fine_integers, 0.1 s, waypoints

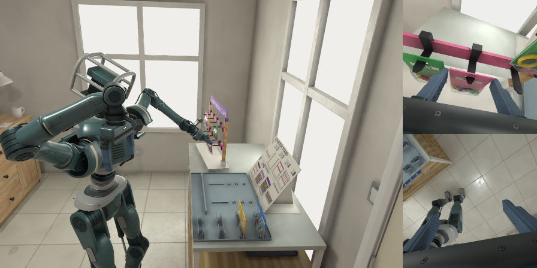R 333 -338 509, 1 0 -100, 0 -100 0, 110. L 326 686 150, 69 43 -58, 53 -85 0, 74. Base. Camera 815 -1016 933, -28 88 -38, 95 32 3
33293,-33758,50920,31391,22,109,11000,32566,68624,14953,-24853,-7192,-12809,7360,0,0,0

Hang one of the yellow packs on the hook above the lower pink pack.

33329,-33742,50911,31426,11,4,11000,31627,67998,15025,-24852,-7188,-12808,7360,-22,-9,1
